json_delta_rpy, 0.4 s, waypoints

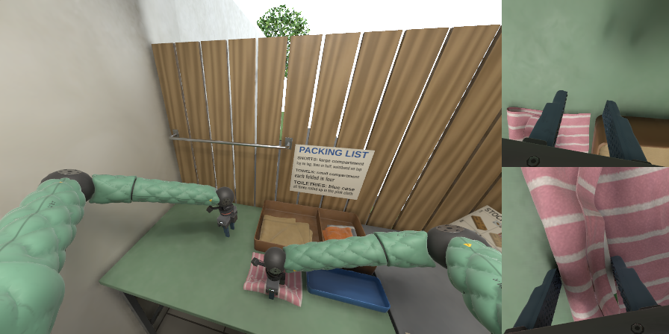R 569 35 22, 5 0 -100, 100 0 5, 55. L 709 275 152, -1 -7 -100, 99 -14 0, 40. Base. Camera 155 26 822, 86 22 -46, 25 -97 0

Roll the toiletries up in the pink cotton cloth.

{"right": {"position": {"x": 0.0, "y": -0.6, "z": 0.5}, "rotation": {"roll": -0.1, "pitch": 0.1, "yaw": 0.0}, "grip": 0.45}, "left": {"position": {"x": -0.1, "y": 0.2, "z": 0.0}}}
